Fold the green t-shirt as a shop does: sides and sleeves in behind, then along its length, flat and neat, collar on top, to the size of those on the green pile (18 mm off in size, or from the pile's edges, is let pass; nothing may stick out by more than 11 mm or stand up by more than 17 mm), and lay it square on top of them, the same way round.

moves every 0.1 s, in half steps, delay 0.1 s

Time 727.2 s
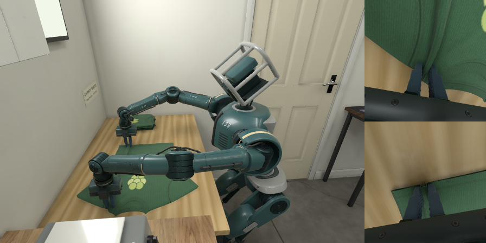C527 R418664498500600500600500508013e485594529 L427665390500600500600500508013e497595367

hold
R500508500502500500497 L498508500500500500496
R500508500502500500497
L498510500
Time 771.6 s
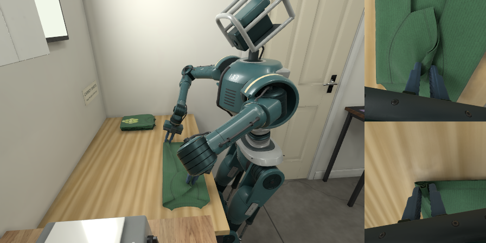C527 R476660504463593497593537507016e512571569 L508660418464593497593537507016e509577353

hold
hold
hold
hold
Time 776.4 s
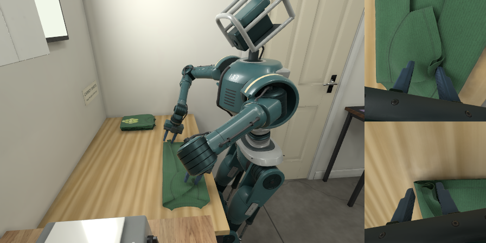C527 R477659504463593497593537507041e513570569 L508659418464593497593537507040e509577353

R514486502500500494500 L514486502500500494500
R520480501502500492500e500482504 L522480503502500492500
R522476501502500490503 L524476501502500490503e498482498
R522478501502500490500 L522478501502500490500
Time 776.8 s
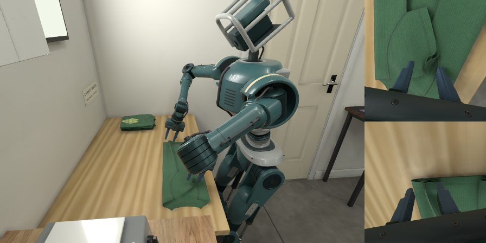C527 R480656504467594498594533507044e513568570 L512656418468595498594532507043e509575353

R518482501502500490500 L516482501500500492500
R508484500500500492500 L508484502500498492500
R498482500500500490500 L500480500502500490500
R494474500502500488500 L494474500502500488500
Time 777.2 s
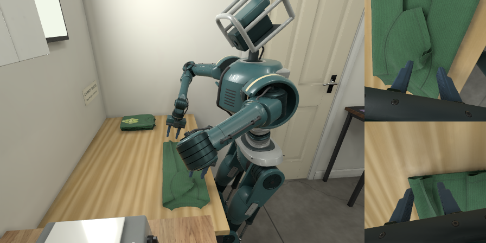C527 R483651505475597498597525507044e514565571 L514651418475597498597525507043e509570351

R492468500502500486500 L494468500502500486500
R492464500501500484500 L494464500501500484500
R494466498501500484500 L494464500501500484500
R494470498502500486500 L494470500502500486500
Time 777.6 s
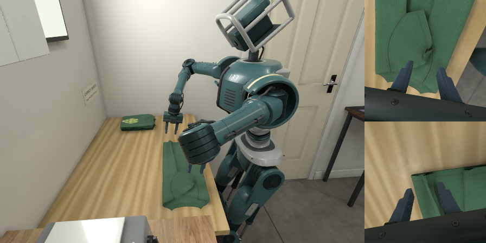C527 R481645505485599499599515508044e513561571 L513645418485599499599515507043e510565349

R496478500502500490500 L494478500500500490500
R498488500 L498488500500500494500
R500496500500500498500
R500500500 L500500500
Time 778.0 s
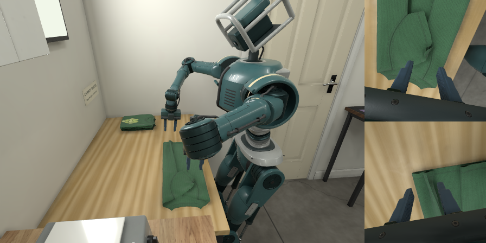C527 R481641504491600500599509508044e512559570 L513641418491600499599509507043e511560348

hold
R500502500500500500492 L498502500500500500492
R498506500 L492506500
R496512500500500498486 L484512503500500498486e496500502
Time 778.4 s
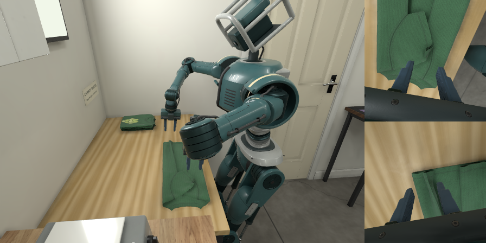C527 R480641504491600499599509508038e512559570 L512641418491600499599509508037e511560348

R496518500500500496500 L478518503502500496500e496500506
R494522500500500494492 L474524503502500496492
R494522500 L476526503500500496500
R496522500500502496492 L480526503500500496492
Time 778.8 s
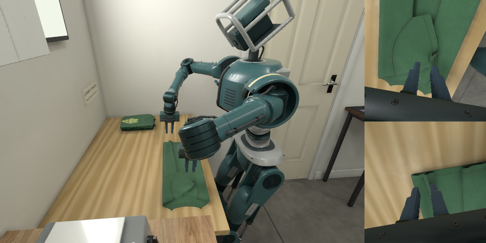C527 R479645504494600499600506508020e510560568 L507645419494600500600506507020e510561349

R498522500500502496500 L482526503500500496500
R498522500500500496495 L486526502500500496495
R498522500500500496500 L488526502500500496500
R498522500500500496495 L492528502502500496495
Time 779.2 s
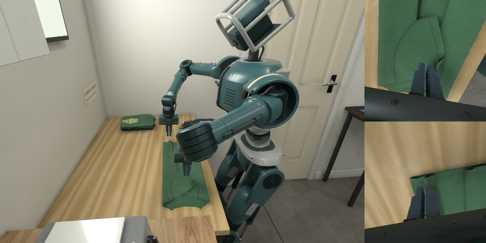C527 R479650504497600500600503507005e509562567 L504651419497600500600503507004e509564351

R500522500 L494528500
R502522500500500498500 L496528500500500498500
R502522500e492506490 L500528500
R502522500 L502526502
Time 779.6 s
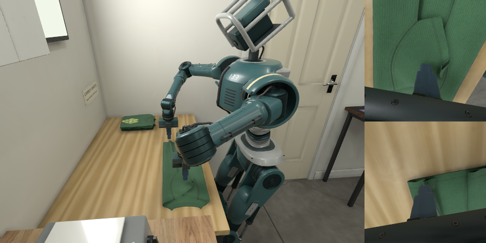C527 R479655504499600499600501507000e508564565 L503657420500600500600500507000e508567352

R502518500 L504524500
R502514502 L506518500
R502510502 L508510500
R502506500 L508506502
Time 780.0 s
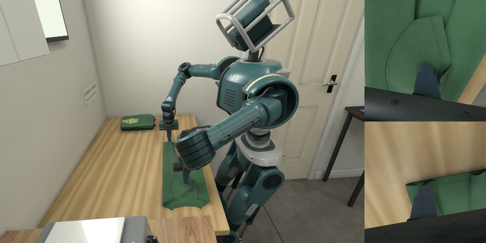C527 R479658504499600499600501507000e507566564 L504662420500600500600500507000e508571353

R502508500 L510504502
R504510500 L514502502
R504510500 L516502499e498498504
R506510500 L516502499
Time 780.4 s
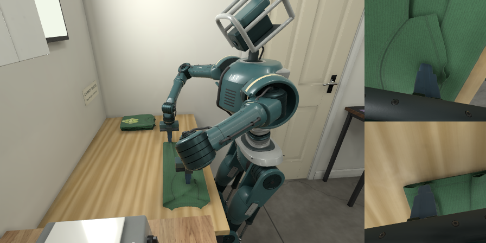C527 R480660504499600499600501507000e507567564 L506663420500600500600500507000e508572353

R506508502 L516502501
R508508500 L518502501
R508506500 L516502499
R510506500 L516502499
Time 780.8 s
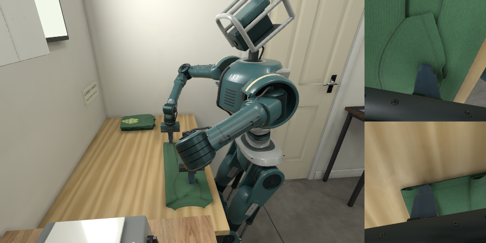C527 R481662504499600499600501507000e507567564 L510663420499600500600501507000e508572353

R510504502 L518500499
R512502502 L518500499
R512500502 L518502499
R512502502 L518502499
